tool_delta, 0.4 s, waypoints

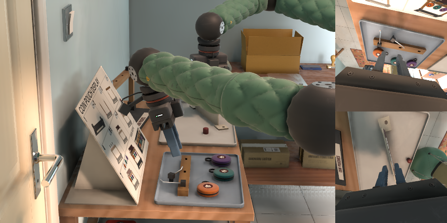R 132 519 1704, 0 100 0, 94 0 33, 20. L 25 515 1227, 32 95 -2, 10 -1 100, 30. Camera 611, 0 33 95, 100 -1 0

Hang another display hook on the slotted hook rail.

R500500500 L491456530500497499500
